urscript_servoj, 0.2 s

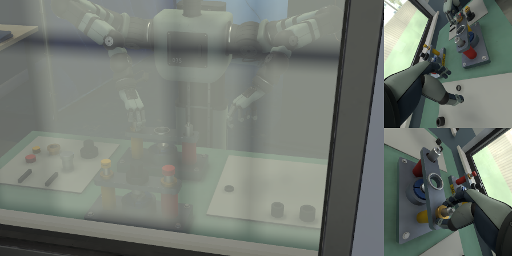R joints 128 37 53 127 38 12 -46, 451 -87 133, 4 -4 -100, 77 64 0, 30, tips 12 16 104, 20 59 105, 6 59 105, -8 37 46. L joints 146 64 37 117 41 -21 -87, 451 247 172, 0 0 -100, -59 81 0, 56, tips 12 -5 105, 20 -73 105, 5 -73 105, -9 -34 55. Torso joints 736. Base. Camera 1944 450 844, -88 -21 -42, -23 97 -1
servoj([2.2361, 0.6391, 0.9190, 2.2151, 0.6635, 0.2107, -0.7953]) # right
rq_move(160) # right
set_thumb([0.012, 0.016, 0.104]) # right
set_index([0.020, 0.059, 0.105]) # right
set_middle([0.006, 0.059, 0.105]) # right
set_ring([-0.008, 0.037, 0.046]) # right
servoj([2.5513, 1.1244, 0.6417, 2.0377, 0.7120, -0.3666, -1.5178]) # left
rq_move(78) # left
set_thumb([0.012, -0.005, 0.105]) # left
set_index([0.020, -0.073, 0.105]) # left
set_middle([0.005, -0.073, 0.105]) # left
set_ring([-0.009, -0.034, 0.055]) # left
set_torso([0.736])
set_base([0.000, 0.000, 0.0000])

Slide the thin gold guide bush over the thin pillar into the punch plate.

servoj([2.2441, 0.6419, 0.9208, 2.2175, 0.6681, 0.2033, -0.7921]) # right
rq_move(157) # right
set_index([0.020, 0.060, 0.105]) # right
set_middle([0.006, 0.060, 0.105]) # right
rq_move(77) # left
set_thumb([0.012, -0.004, 0.105]) # left
set_middle([0.005, -0.074, 0.105]) # left
set_ring([-0.009, -0.033, 0.055]) # left
